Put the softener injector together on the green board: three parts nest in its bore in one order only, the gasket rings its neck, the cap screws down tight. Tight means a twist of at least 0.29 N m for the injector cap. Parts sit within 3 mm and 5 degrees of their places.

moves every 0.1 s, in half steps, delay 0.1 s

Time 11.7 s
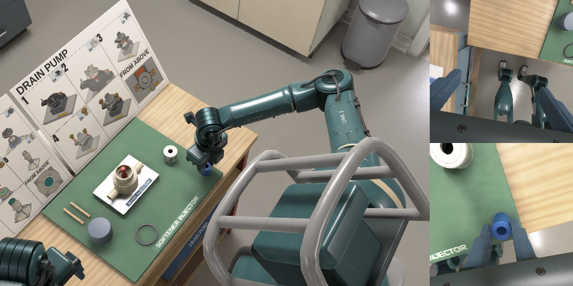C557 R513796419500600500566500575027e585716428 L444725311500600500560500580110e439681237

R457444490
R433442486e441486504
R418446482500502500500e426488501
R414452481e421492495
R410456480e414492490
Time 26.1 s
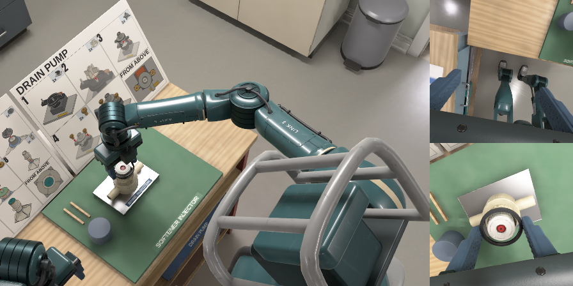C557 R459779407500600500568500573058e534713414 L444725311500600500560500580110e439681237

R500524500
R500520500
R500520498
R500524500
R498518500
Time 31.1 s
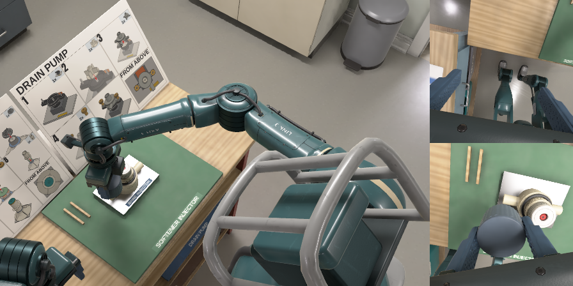C557 R454769394500600500517500599058e527709409 L444725311500600500560500580110e439681237

R527502568
R517512547
R508512525500502500500
hold
hold
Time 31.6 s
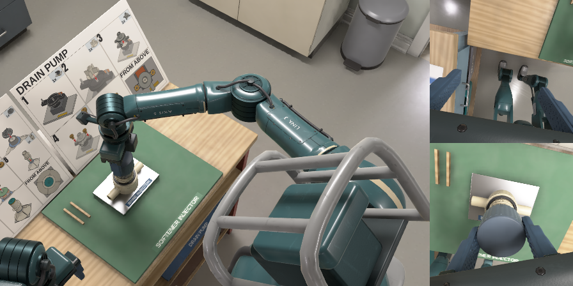C557 R459770407500600500519500598058e535708415 L444725311500600500560500580110e439681237

hold
hold
R498514500
R498526500
R500532500
R500526502
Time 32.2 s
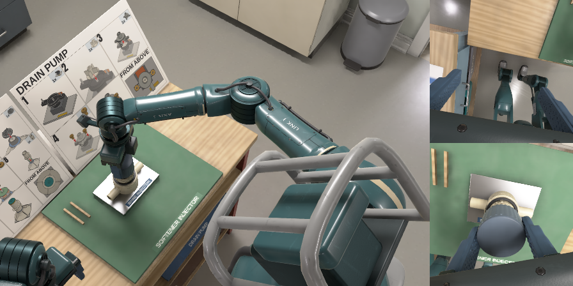C557 R459774407500600500519500598058e534710415 L444725311500600500560500580110e439681237

R502522500
R500520500
R500514500
R500508500
R500504500
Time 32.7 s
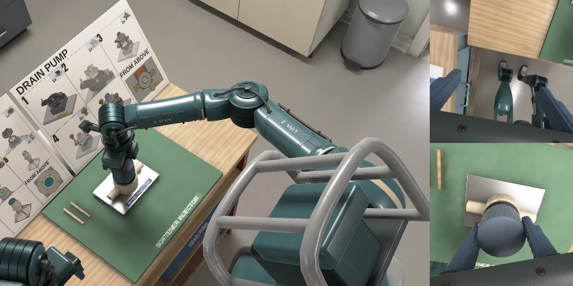C557 R459779407500600500519500598058e534713414 L444725311500600500560500580110e439681237

hold
hold
R500502500500518500500
R500502500500540500500
R500502500500572500500
R500502500500598500500
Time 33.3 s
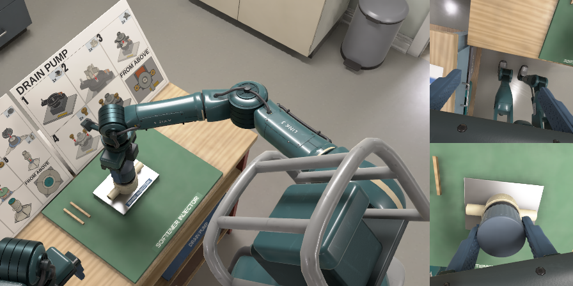C557 R459779407500600500532500595058e534713414 L444725311500600500560500580110e439681237

R500502500500610500500e502514499
R500502500500612500500
R500502500500612500500
R500502500498612500500
R500502500498612500500
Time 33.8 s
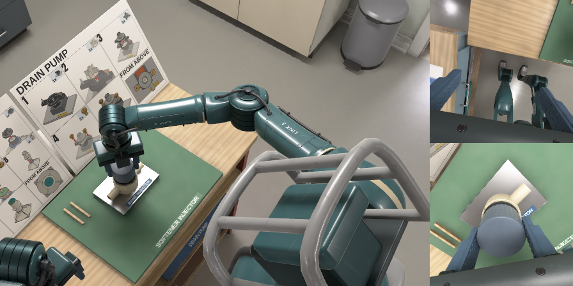C557 R459780407500600500597500526058e534715414 L444725311500600500560500580110e439681237

R500502500500612500500
R500502500500614500500
R500502502498612500500
R500502502498610500500
R500502502498612500500
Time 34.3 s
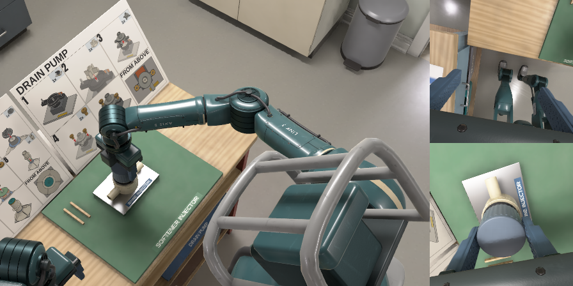C557 R459780407500600501571501430058e535717413 L444725311500600500560500580110e439681237

R500502502498614500500
R500502502498614500500
R500502502498614500500
R500502502498612500500
R500502502498612500500e501516494
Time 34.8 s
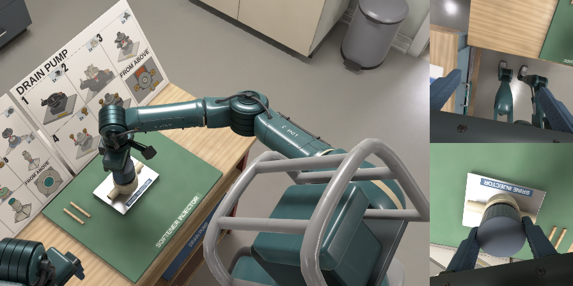C557 R459780407500600501475501403058e535719413 L444725311500600500560500580110e439681237

R500502502498612500500
R500502502498612501500
R500502502498612501500
R500502502500612500500
R500502502500614500500
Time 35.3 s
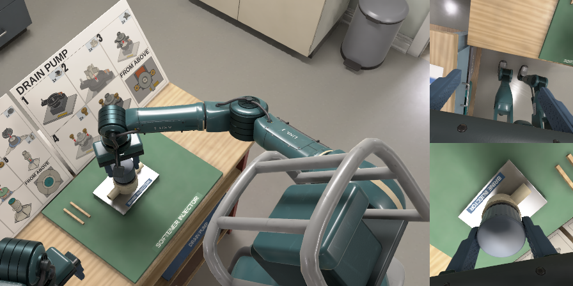C557 R459780407500600501404501472058e535722412 L444725311500600500560500580110e439681237

R501502502500614502500
R501502502500614502500
R501502502500612500500
R501502502500610500500
R501502502500584500500
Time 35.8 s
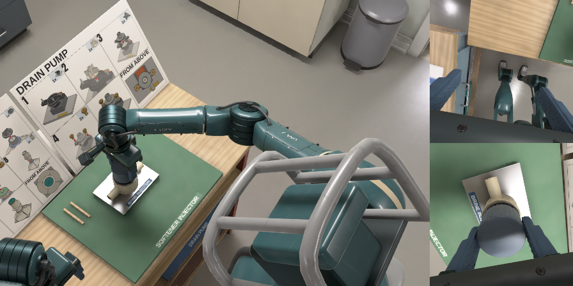C557 R459780407500600500428500569058e535725410 L444725311500600500560500580110e439681237

R501502502500556500500
R501502502500528500500
R501502502500510500500
hold
hold
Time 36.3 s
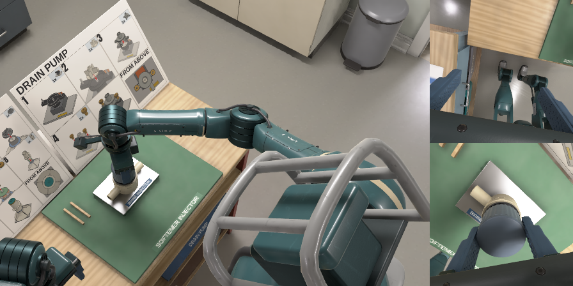C557 R459780407500600500466500594058e535727409 L444725311500600500560500580110e439681237

R501502502500482500514
R501502502500458500509
R500500502500426500500
R498498500500402500500
R499500498500390502500
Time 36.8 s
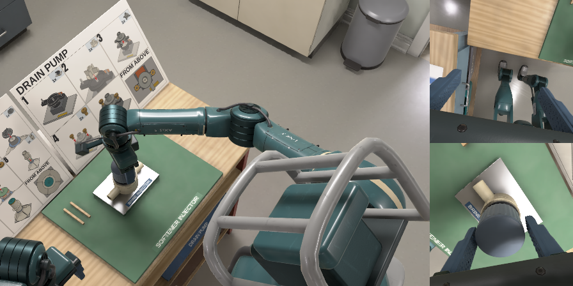C557 R459780407500600500440500580067e535726410 L444725311500600500560500580110e439681237

R500500500500388502500
R500500500500388500500
R500500500500388500500
R500500500500388500500
R500498500500388500500
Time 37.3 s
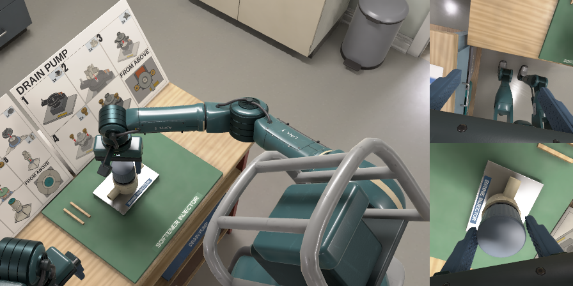C557 R459780407500600500401500490067e535723411 L444725311500600500560500580110e439681237

R500500500500388500500
R500500500500388502500
R500500500500388502500
R500500500500388500500
R498500500502388500500
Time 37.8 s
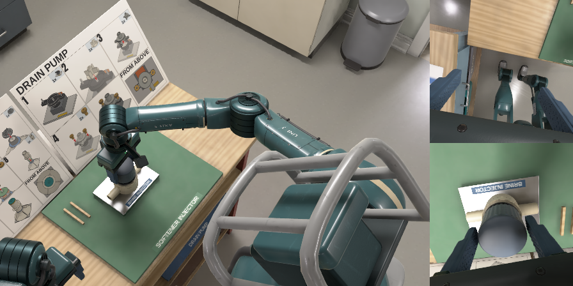C557 R459780407500600500459500409067e535720413 L444725311500600500560500580110e439681237

R498500500500388502500
R500500500500390500500
R500500500500390500500
R500500498500386500500
R500500500500386502500
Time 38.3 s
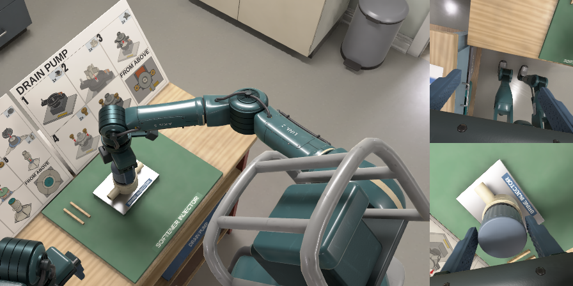C557 R459780407500600500558500418067e534717413 L444725311500600500560500580110e439681237

R500500500500388502500
R500498500500392500500
R500498500500416500500
R500500500500448500486
R500502500500494500500
